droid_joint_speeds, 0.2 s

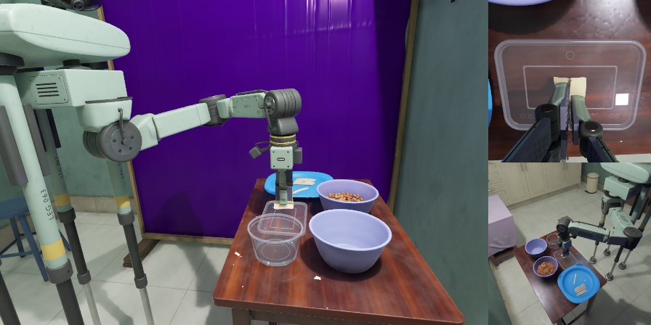R joints -64 95 83 115 -98 -95 -48, 665 48 58, 0 0 -100, -6 -100 0, 2. Torso joints 530. Camera 706 -614 365, -20 93 -29, 98 19 -6

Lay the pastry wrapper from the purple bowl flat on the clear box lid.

[0.01, -0.01, 0.01, 0.00, 0.01, 0.00, 0.00, 1.00, 0.000]
